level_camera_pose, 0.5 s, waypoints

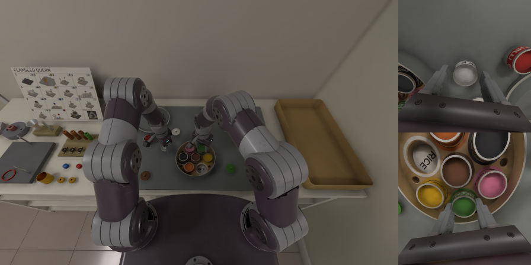R 17 739 422, 0 100 0, -86 0 51, 46. L -180 744 432, 0 100 1, -63 0 77, 68. Base. Head 0 55. Camera 791, 0 82 57, 100 0 0
R504685355500600500414500551046 L455686358500600501437500577068 B500500500 E500500

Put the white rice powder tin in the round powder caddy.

R504684355500600500414500551061 L455685358500600501437499577037
